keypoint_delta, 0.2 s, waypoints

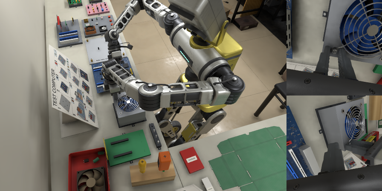R -129 852 791, 20 71 -68, 20 -71 -68, 0. L -152 892 675, 0 100 -3, 29 -3 -96, 18. Base. Camera 996, 0 80 60, 100 1 0

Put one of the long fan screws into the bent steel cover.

R500500500 L500500500501499495498499505 B500500500
